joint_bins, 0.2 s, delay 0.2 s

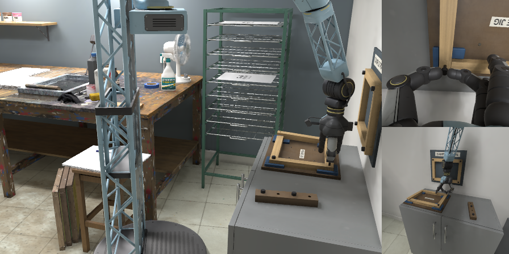R joints 34 81 22 83 -56 27 -47, 710 -218 63, 0 -1 -100, 35 94 0, 8, tips 0 -18 158, 30 98 176, 0 13 160, -30 102 174. Torso joints 863. Camera 125 -1502 641, 4 94 -33, 100 -5 0

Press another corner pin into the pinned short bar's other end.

128 128 128 127 128 128 128 0 128 128 128 128 128 128 128 128 128 128 128 128 128
